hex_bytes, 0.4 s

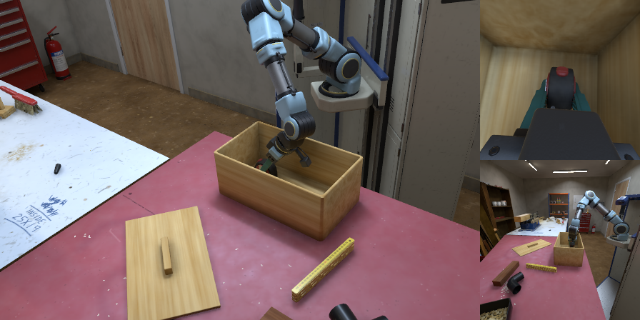R 11 853 1166, -42 84 35, 64 0 77, 32. Camera 896, -5 57 82, 100 8 0

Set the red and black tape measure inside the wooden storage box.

7FD80280780F7ED7FF672
